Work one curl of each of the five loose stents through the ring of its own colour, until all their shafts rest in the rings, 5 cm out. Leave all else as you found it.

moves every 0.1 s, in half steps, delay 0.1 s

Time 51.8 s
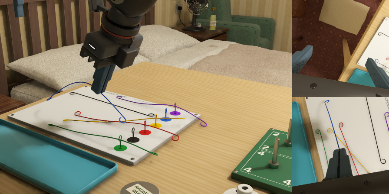C521 R478561422466589529565500576002e587474327 L412532478500600500591500458110e317497396

R582490555505586503500e450426488
R592496555500592500500e433424499
R598496547500592500500e435440508 L500496497
R604498538500594500500e458476515
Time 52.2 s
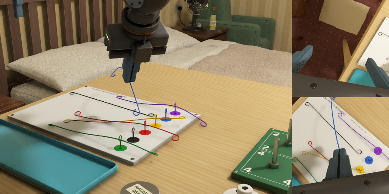C521 R495559433487588546596501526002e581459322 L411533478500600500591500458110e317497396

R601500527502592499500e484512525
R592504519500584497500e495530532 L503496498
R570508511499566498500e485520532
R554510503499552498500e480514529
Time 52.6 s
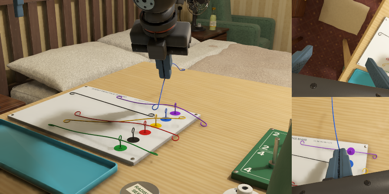C521 R514560439515587546595501467002e577456323 L412533478500600500591500458110e317497396

R538506500500538497500e490522526
R522502498502522499500e500526523
hold
hold
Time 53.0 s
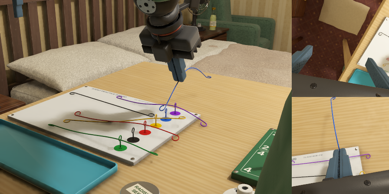C521 R520562440526587541584500446002e575458325 L411533478500600500591500458110e317497396

R500496497
L500496497
hold
hold
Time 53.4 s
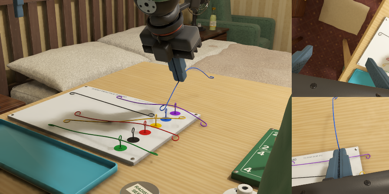C521 R520562440526587541584500446002e575458326 L411533478500600500591500458110e317497396

R499496496
hold
hold
hold
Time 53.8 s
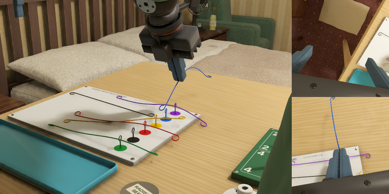C521 R520561440526587541584500446002e575458325 L411533478500600500591500458110e317497396

hold
hold
hold
hold
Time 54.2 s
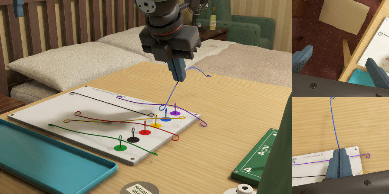C521 R520561440526587541584500446002e575458325 L411533478500600500591500458110e317497396

R502498496
R502508496
R502518496
R502524499
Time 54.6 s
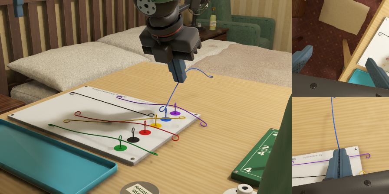C521 R520563440526587541584500446002e576458326 L411533478500600500591500458110e317497396

R501520502
R500512503
R497504502
R498498504
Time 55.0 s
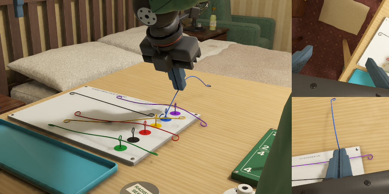C521 R520567440526587541584500446002e576461328 L411533478500600500591500458110e317497396

R501492504
R507490505
R510490503500502500500
R513490494500510500500
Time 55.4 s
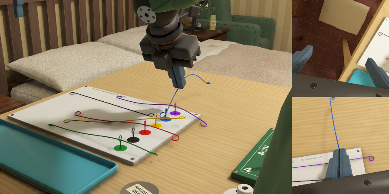C521 R520566442526587541584500446002e575461328 L411533478500600500591500458110e317497396

R517490486500520500500e503518513
R524492476500540500500e505526516
R528494468500556500500
R520488461500568500500
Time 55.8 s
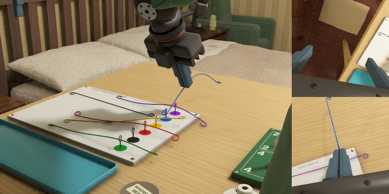C521 R524565439533588535572500431002e577462328 L411533478500600500591500458110e317497396

R511480459500572500500e456488525
R502474470499560498500
R497474487499542498500
R498482507500524500500
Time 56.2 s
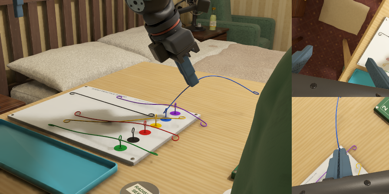C521 R526561433546587517535500406002e571459330 L411533478500600500591500458110e317497396

R500494520
R503502526500494500500
R502508529500482500500
R499512531500466500500e502526519
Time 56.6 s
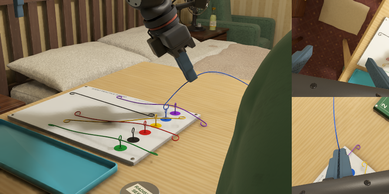C521 R526561437546588515531500405002e568460333 L411533478500600500591500458110e317497396

R495514532500452500500e511528514
R488508527502442499500e521528507
R482504522500436500500e530530499
R473498521501426502500e539532495
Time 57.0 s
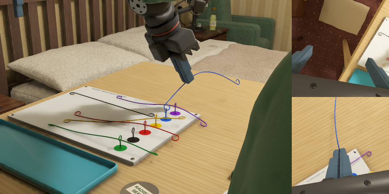C521 R524564444539587530562499421002e571463333 L411533478500600500591500458110e317497396

R466496519501416502500e548538490
R461496515501408502500e555548489
R460498511500408500500e555556492
R455498505500406500500e553564496
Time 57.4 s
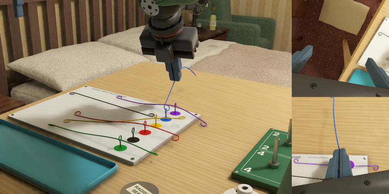C521 R517564448515588546595500469002e580468329 L411533478500600500591500458110e317497396

R452498500501406502500e551574500
R448498492501410502500e547580504
R446500484501412502500e541590511
R446500474500412503500e538596513
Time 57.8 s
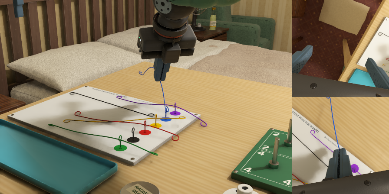C521 R507564448485588546594499534002e591479327 L411533478500600500591500458110e317497396

R456500466498414501500e534598514
R462500461500416500500e523596520
R469502461500422500500e512582521
R476502463499434498500
